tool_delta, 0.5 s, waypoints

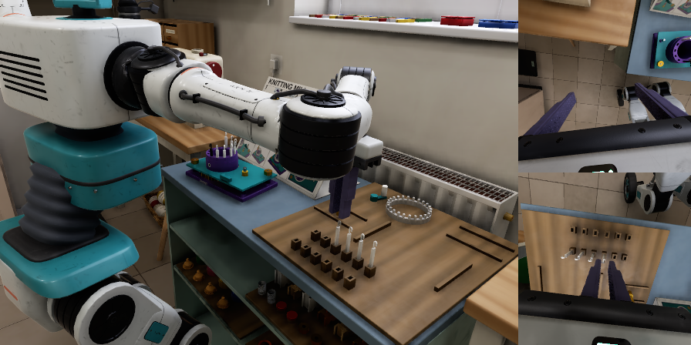R 173 398 701, -1 100 1, -58 -1 81, 16. L -388 229 1254, 0 100 0, 79 0 -61, 128. Base. Camera 1236, 1 41 91, 100 -1 0

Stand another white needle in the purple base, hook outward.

R499496546501500499500 L500500500500500500500 B500500500
